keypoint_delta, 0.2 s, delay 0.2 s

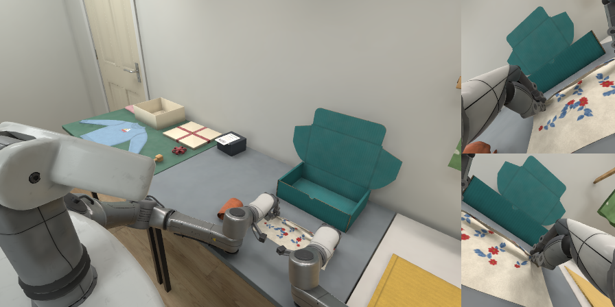R 325 699 608, 41 79 46, 53 -62 58, 0, tips 17 43 134, 26 54 136, 5 53 134, -11 51 132. L 175 698 745, 42 79 45, -53 62 -58, 0, tips 16 -38 135, 25 -51 135, 9 -53 136, -11 -52 131. Base. Camera 724, 0 51 86, 100 -1 0

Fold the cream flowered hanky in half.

R503497503t501519492i497490495m501502499r499506501 L503498504500500500500500500t502477491i498505497m498502497r500493502 B500500500
